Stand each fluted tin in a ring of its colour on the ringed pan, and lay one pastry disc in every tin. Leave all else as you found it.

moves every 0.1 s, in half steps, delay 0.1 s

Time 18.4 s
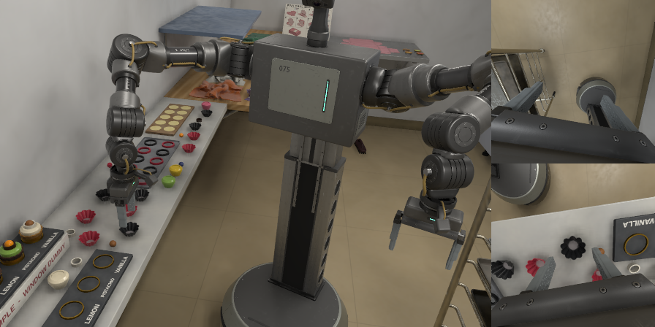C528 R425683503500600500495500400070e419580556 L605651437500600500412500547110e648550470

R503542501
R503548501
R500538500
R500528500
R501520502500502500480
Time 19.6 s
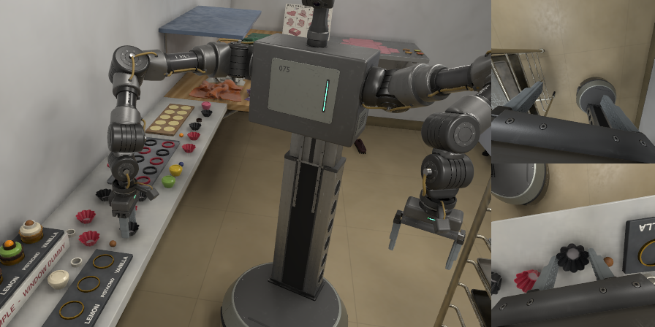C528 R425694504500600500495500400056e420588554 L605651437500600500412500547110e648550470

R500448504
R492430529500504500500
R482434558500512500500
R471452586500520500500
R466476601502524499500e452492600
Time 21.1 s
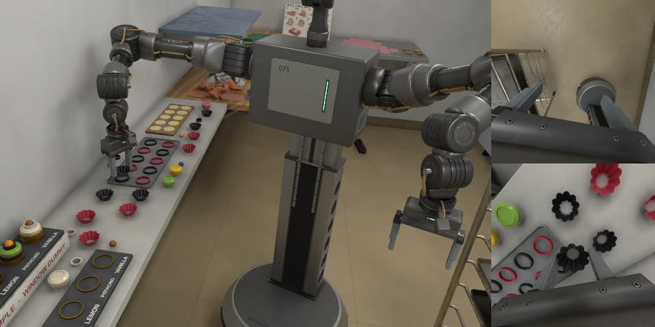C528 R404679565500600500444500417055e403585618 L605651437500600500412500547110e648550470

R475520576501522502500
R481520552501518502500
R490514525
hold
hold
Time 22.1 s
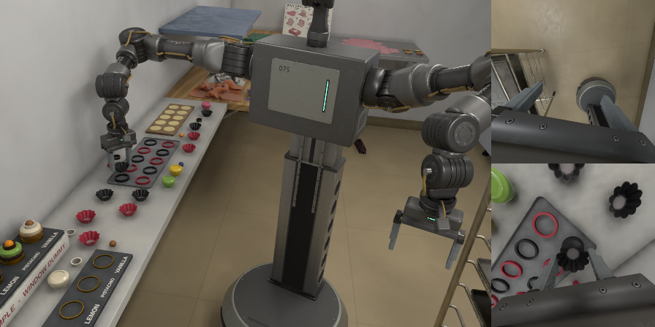C528 R400686580499600500432500427055e406590634 L605651437500600500412500547110e648550470

R500530500
R500520500
R501512502500500500510
R500506500500500500508
hold
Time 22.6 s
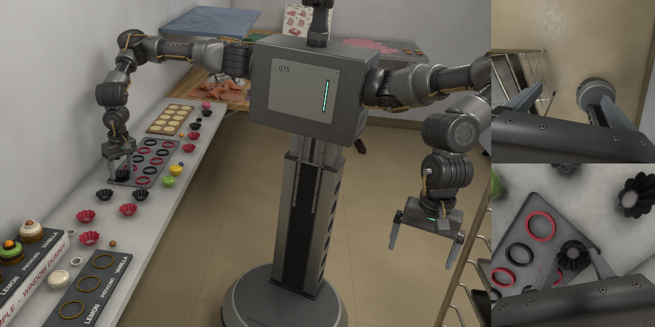C528 R400692580500600500432500427065e405592632 L605651437500600500412500547110e648550470

hold
R500500500
hold
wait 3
R500476500
R502452493500502500500
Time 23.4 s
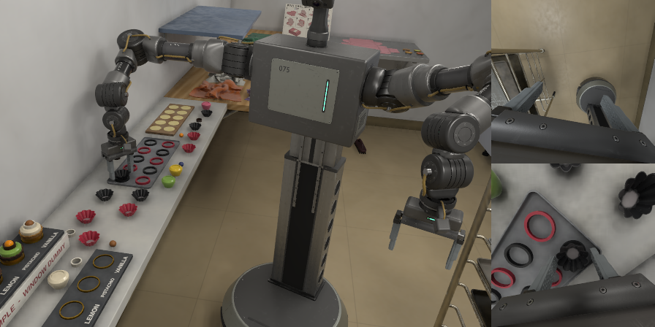C528 R400692580500600500432500427063e405592632 L605651437500600500412500547110e648550470

R501440463500514500500
R502446433500528500507
R500464406500534500500
R501484395502536499500
R502496392502536499500
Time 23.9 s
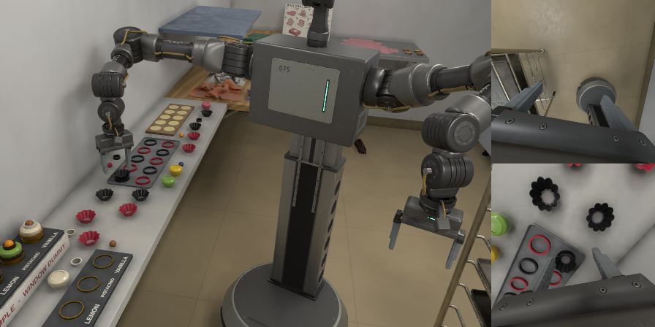C528 R400680565500600500420500440070e404588624 L605651437500600500412500547110e648550470

R501498395500536500500
R502498392498536501500
R502500392500534500500
R501500390500534500500
R501500390500536500500
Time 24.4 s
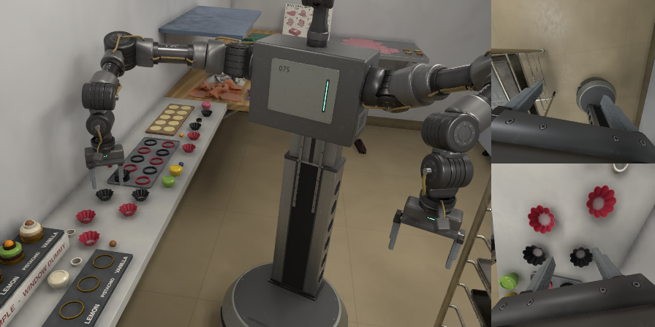C528 R400680538501600501405501468070e403586596 L605650437500600500412500547110e648550470

R501500390499536503500
R500500393499536503500
R500500393498536501500
R500500395500534500500
R501504397500534500500
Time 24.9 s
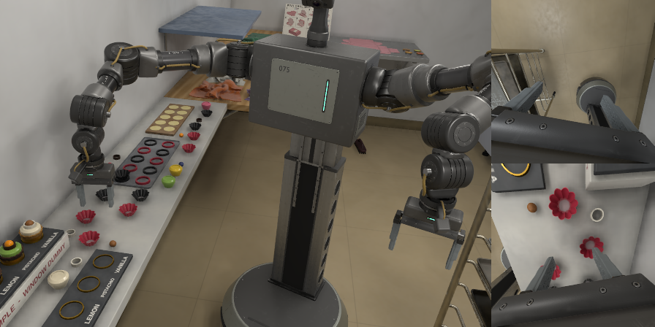C528 R400680511500600500400500500070e411589569 L605651437500600500412500547110e648550470

R501508403501536502500
R499512423499536503500
R499512447499532503500
R496506474498522501500
hold
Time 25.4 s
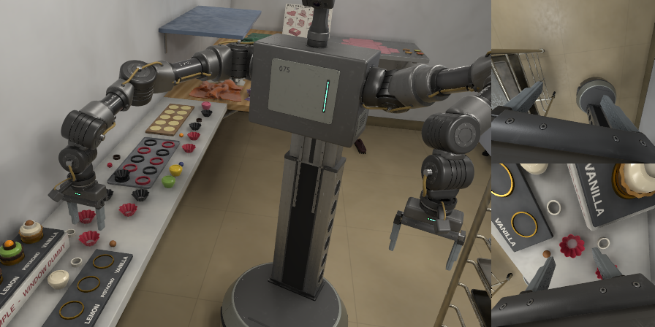C528 R401682491500600500404500529070e427595544 L605651437500600500412500547110e648550470

hold
R498500501
hold
hold
R500504500500514500500
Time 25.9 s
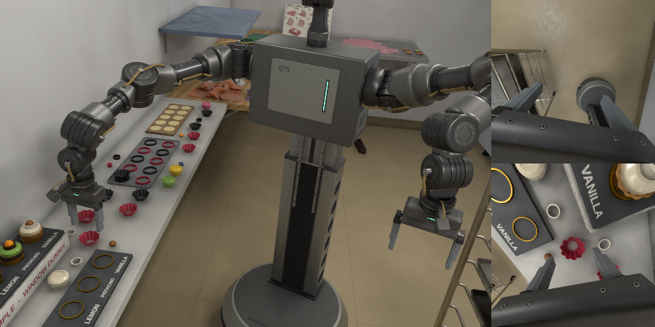C528 R400682491500600500405500531070e429596542 L605651437500600500412500547110e648550470

R500510500500528500500
R500514500500536500500
R502514499502538499500
R502514499500538500500e506512493
R502516499500538500500e501506497
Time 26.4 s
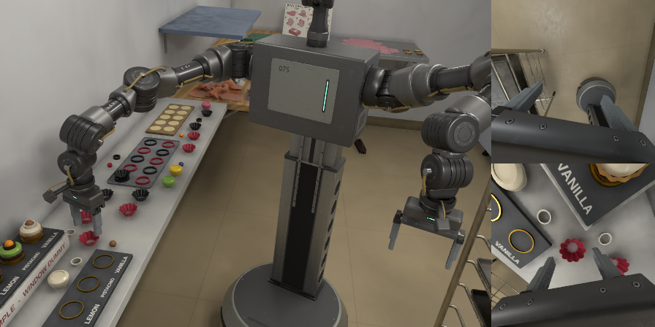C528 R401685491501600500416500554070e431599541 L605651437500600500412500547110e648550470

R498516501500536500500
R500516500500536500500
R500512500500536500500
R500512500500538500500
R500510500500538500500e503508497
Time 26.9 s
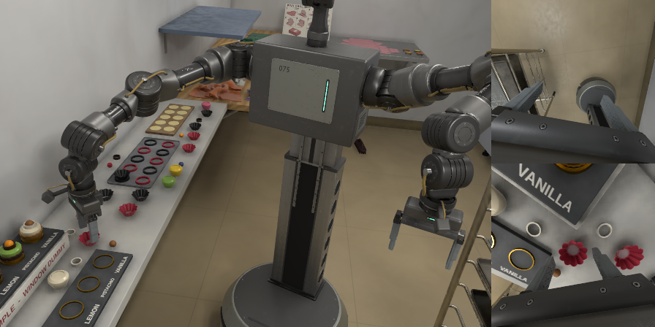C528 R401689491500600500438500578070e432601540 L605651437500600500412500547110e648550470

R502510499500536500500e502506499
R500508500500536500500e502504499
R500508500500536500500e503504497
R500508500500536500500e503506497
R501506502500536500500e503510497
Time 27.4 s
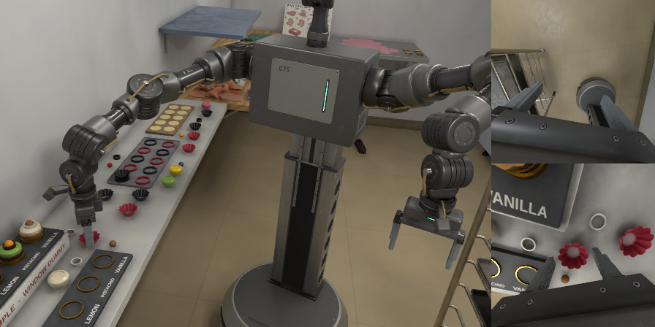C528 R401691490500600500466500594070e433603539 L605650437500600500412500547110e648550470

R501504502500538500500e503508497
R500504500500538500500e503504497
R500506500500536500500
R500504500500534500500e502504499
R500502500500522500500e499500498
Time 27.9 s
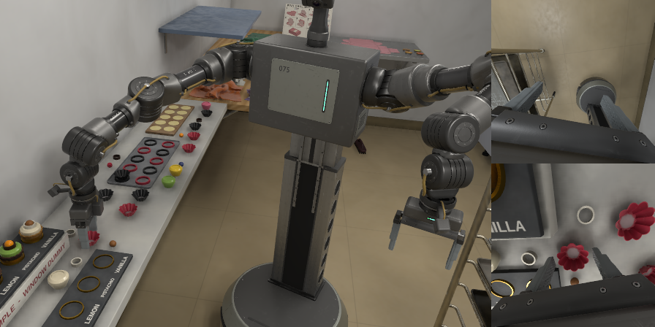C528 R401693491500600500498500600070e434605539 L605651437500600500412500547110e648550470

R500502500e498498501
R500502500e496496500
R499502503500500500479e498500501
R498502501e501502497
R500504500e500502500
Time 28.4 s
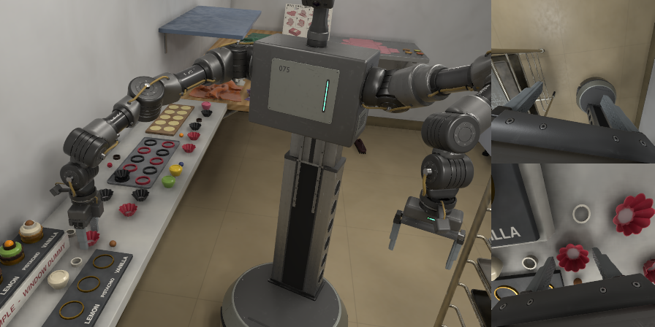C528 R401693491500600500505500600070e434605539 L605651437500600500412500547110e648550470

Re500502500
hold
hold
R500502500500500500492
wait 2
R500472500
R502446506
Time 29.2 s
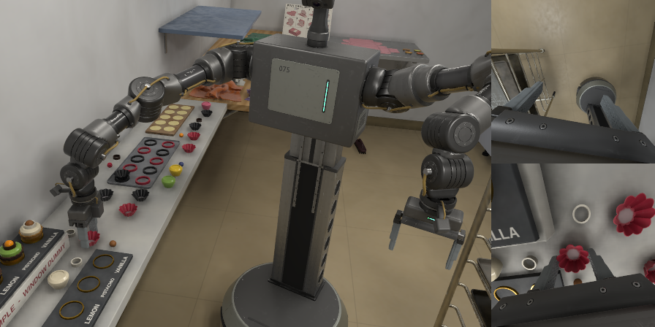C528 R401693491500600500505500600055e434605539 L605651437500600500412500547110e648550470

R506430532
R514436563
R515450590e408446619
R520472608e424448621
R525492621e438452618 Le500500500
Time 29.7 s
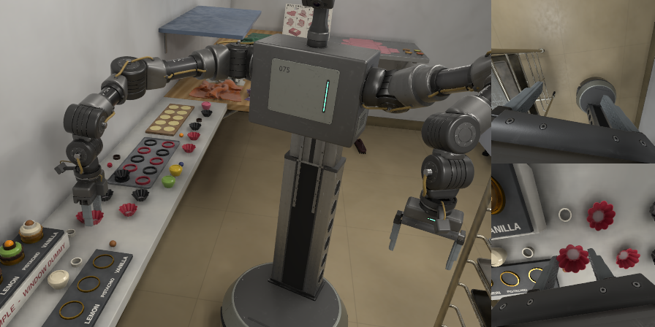C528 R403680500499600499505501600055e417593557 L605651437500600500412500547110e648550470

R529500622e452466615
R529502626
R528502624
R526500623
R526502623
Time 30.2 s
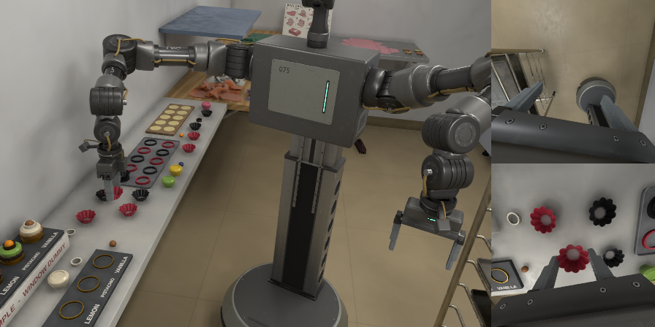C528 R409678531499600499505501600055e405586587 L605651437500600500412500547110e648551470

R526502623
R525502621
R524506619e505510609
R525512615e509510608
R522518597
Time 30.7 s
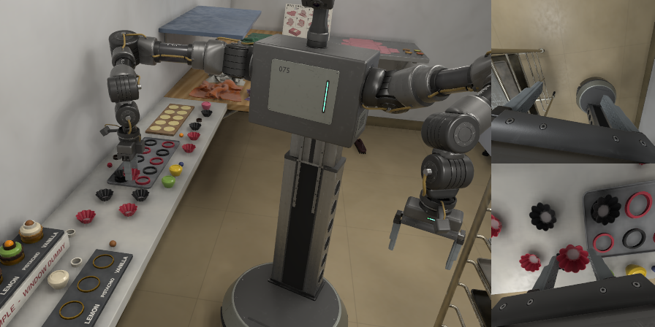C528 R415679561500600499505501600055e403589616 L605651437500600500412500547110e648550470

R516522571
R509518540502500499500
R503508514
R501502502
hold
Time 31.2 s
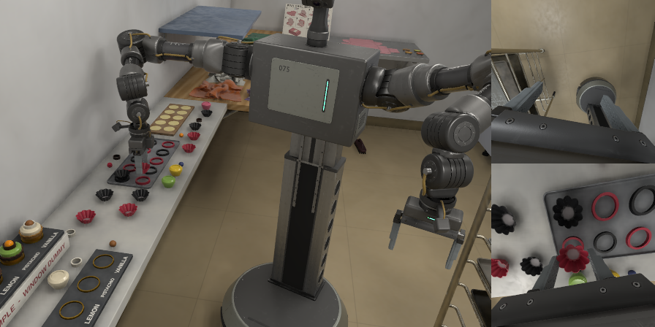C528 R419683577500600500505500600055e405591631 L605651437500600500412500547110e648550470

hold
R498520501
R498540501
R500544500
R500532500
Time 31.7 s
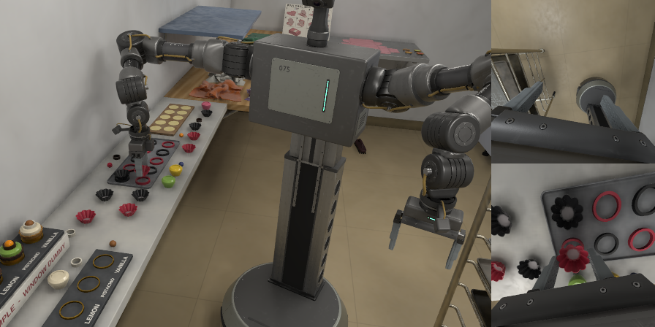C528 R419687577500600500505500600055e405593630 L605650437500600500412500547110e648550470

R500518500
R503512501500500500510
R502506499500500500509
R500504500
hold
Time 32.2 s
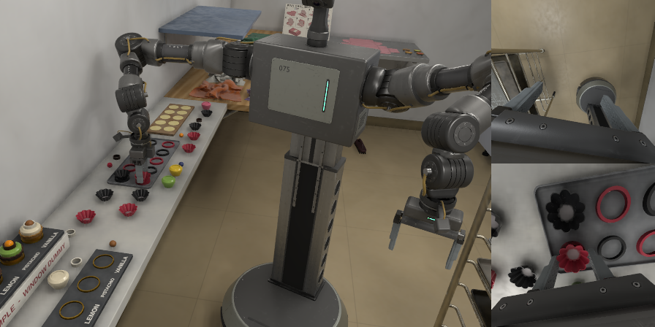C528 R419692577500600500505500600057e404594628 L605651437500600500412500547110e648550470

hold
hold
hold
hold
R499476498
R497452493
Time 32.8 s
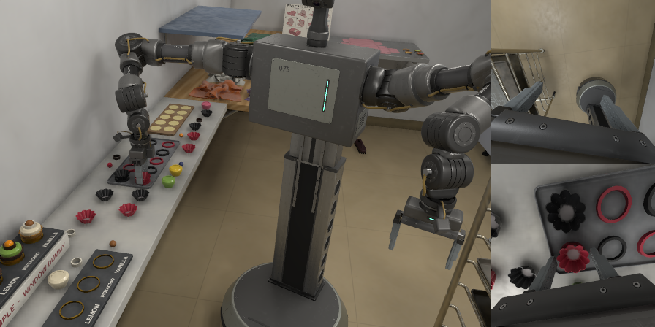C528 R419692577500600500505500600064e404594628 L605651437500600500412500547110e648550470

R485440467500506500500
R471446440500510500506
R459464415500516500500e489474427
R455484404500522500500
R453494400500524500500
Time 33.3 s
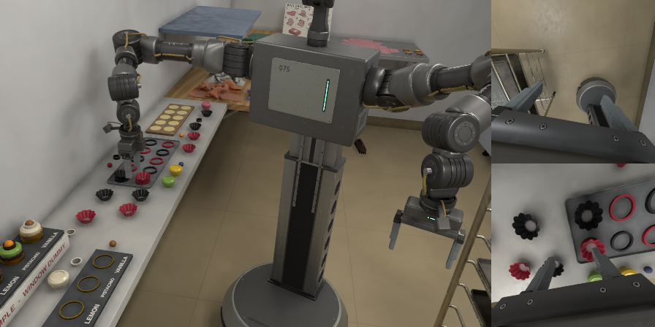C528 R413680564500600500513500599070e403590622 L605650437500600500412500547110e648550470

R452498403500524500500
R453500405501524502500
R454500402501526502500e507492401
R453500400498526501500
R452500403498524501500
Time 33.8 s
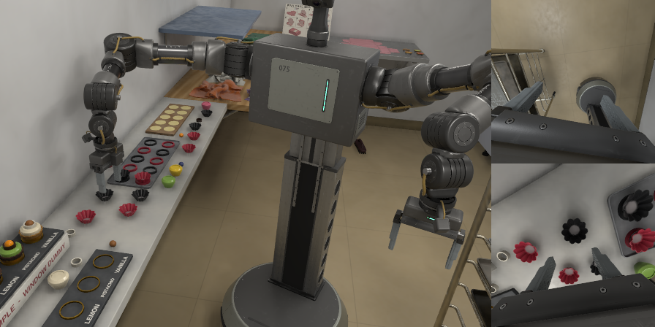C528 R401680539501600500535499594070e403588597 L605651437500600500412500547110e648550470

R456504408501524502500
R458508413501524502500
R467512429500520500500
R475512452498514501500
R487508477
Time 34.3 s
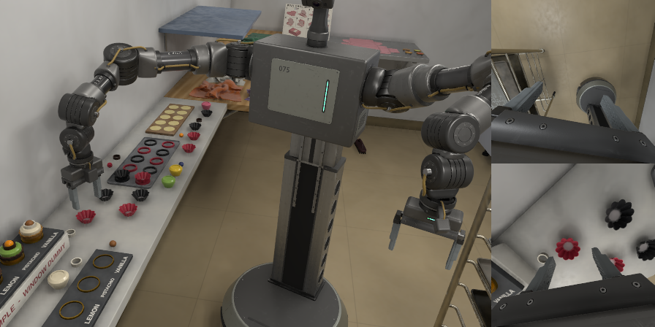C528 R391682518501600500552499585070e409590572 L605651437500600500412500547110e648550470

hold
hold
hold
hold
R500524500
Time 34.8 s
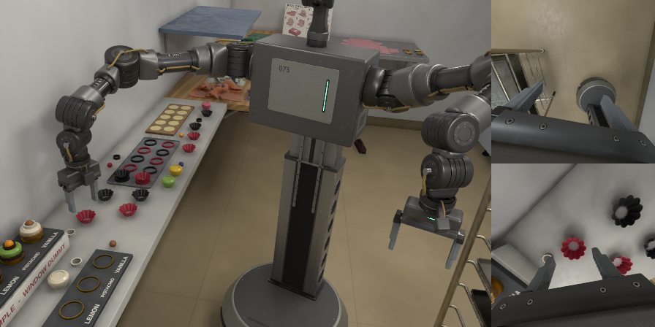C528 R390682516500600500554500584070e411591569 L605650437500600500412500547110e648550470

R500544500
R501550502
R500538500
R500528500
R500518500501500502480
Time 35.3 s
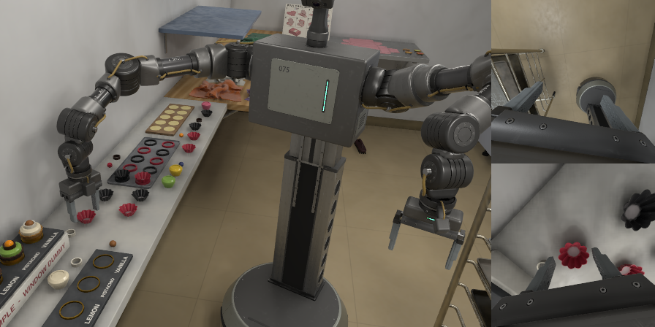C528 R390692516500600500554500584070e412597567 L605651437500600500412500547110e648550470

R500510500
hold
hold
hold
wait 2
R500474500500500500490
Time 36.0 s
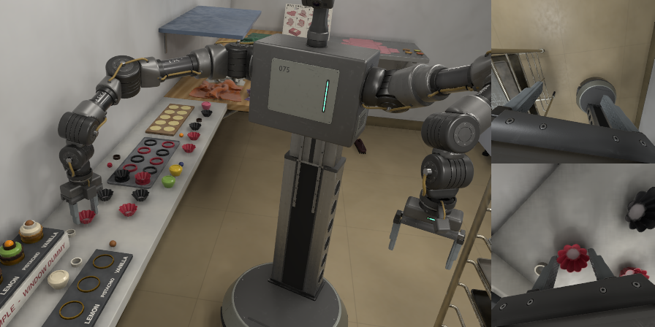C528 R390693516500600500554500584056e412598567 L605651437500600500412500547110e648550470

R500448506
R504430533499502498500e475448548
R512432564501504497500
R517452594502506499500
R518476609500506500500
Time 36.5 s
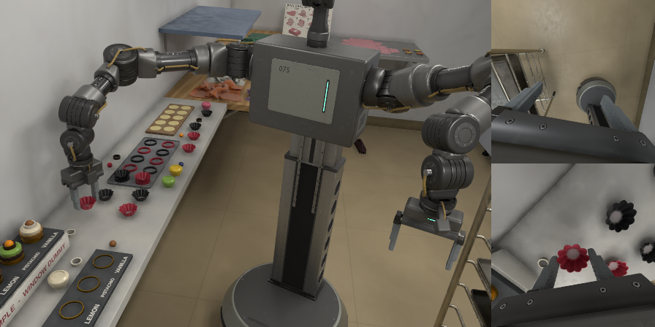C528 R390682522500600500555500584055e408590576 L605651437500600500412500547110e648550470

R517494618499506498500
R518498615499506498500
R518500615502508499500
R520500614502508499500
R520500614500508500500
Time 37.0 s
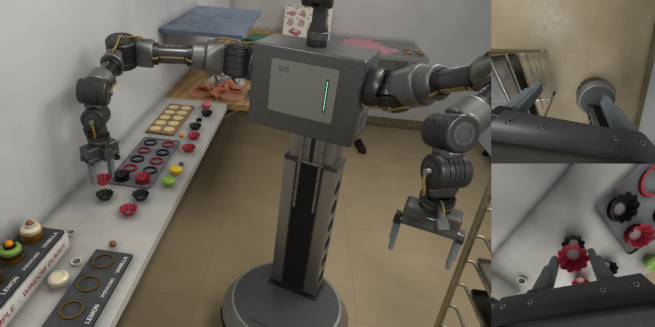C528 R395679550500600500560500580055e402589606 L605651437500600500412500547110e648550470

R518500615500506500500
R516500616499506498500
R518504615501508497500
R519510611502508499500
R518514602502506499500
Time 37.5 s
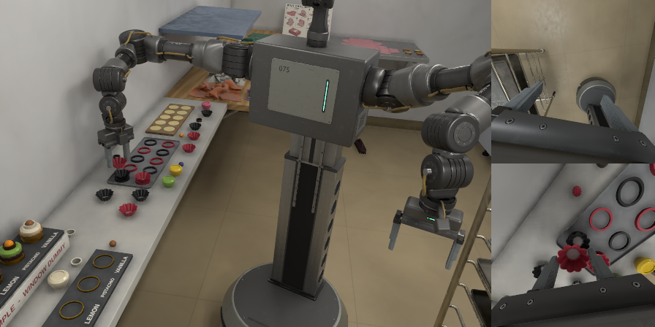C528 R400679579500600499565500576055e406592636 L605651437500600500412500547110e648550470

R512520583500506500500
R510520558
R505514530
hold
hold
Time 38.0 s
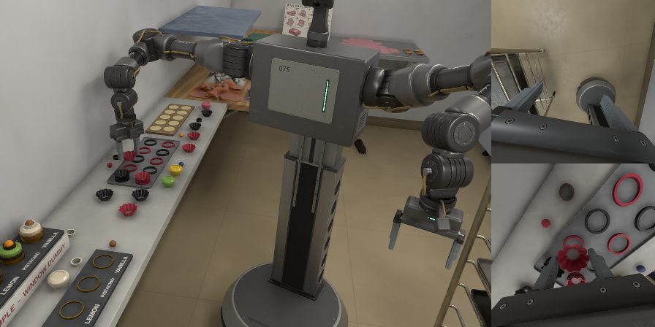C528 R403683598500600500568500574055e413594653 L605650437500600500412500547110e648550470

hold
hold
R500520500
R502540499
R503544501
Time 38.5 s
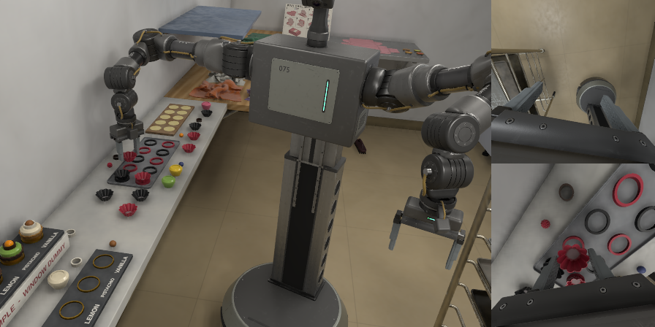C528 R403684598500600500568500574055e413594653 L605651437500600500412500547110e648550470

R500532500
R500520500
R500510500500500500510
R500506500500500500508
R500504500
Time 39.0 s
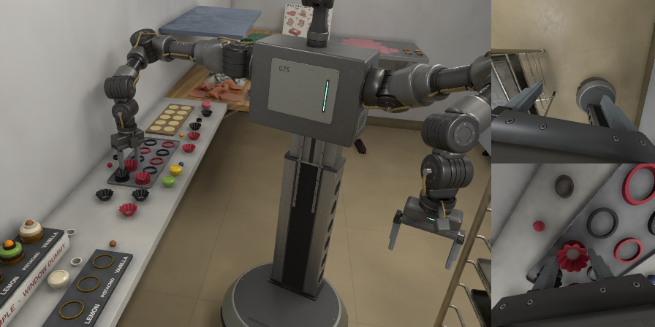C528 R403692598500600500568500574055e412594650 L605651437500600500412500547110e648550470

hold
hold
hold
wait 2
R501472497
R498446490
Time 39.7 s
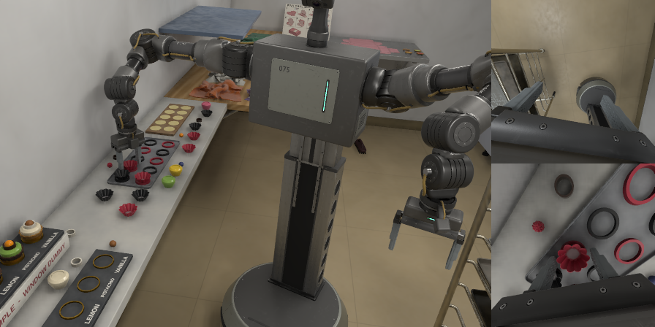C528 R403692598500600500568500574063e412594650 L605651437500600500412500547110e648550470

R492438458
R487448421500500500507
R483468393e460484402 Le500500500
R479486384
R477496383
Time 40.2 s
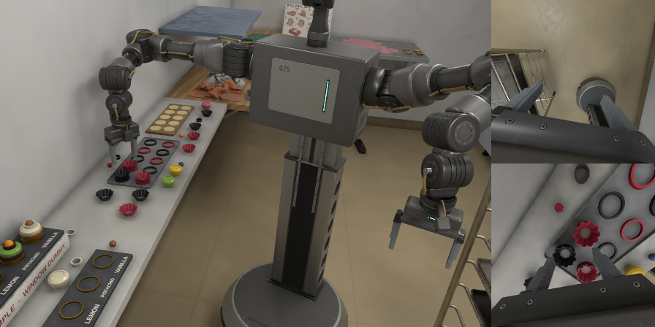C528 R401680584500600500568500574070e408592641 L605650437500600500412500547110e648550470

R482502387
R483504389
R483506393
R486512413e497494409
R491512437e503496435
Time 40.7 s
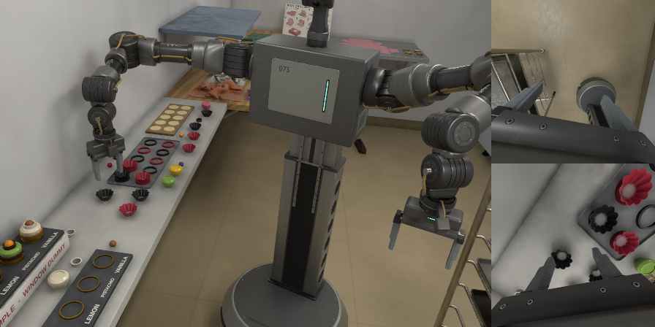C528 R396681555500600500568500574070e402590611 L605650437500600500412500547110e648550470

R494508468
hold
hold
hold
hold
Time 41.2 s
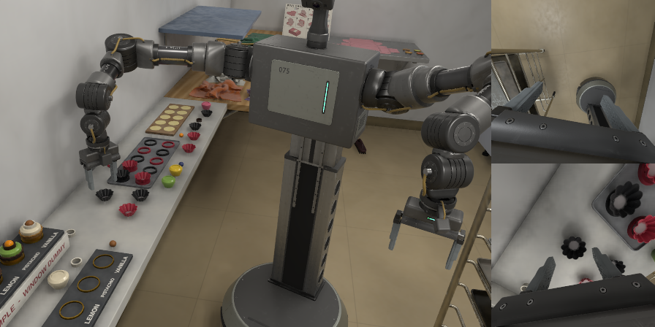C528 R394682547500600500568500574070e402589602 L605650437500600500412500547110e649551470

R500524500
R500544500
R501550502
R501540502
R501528502
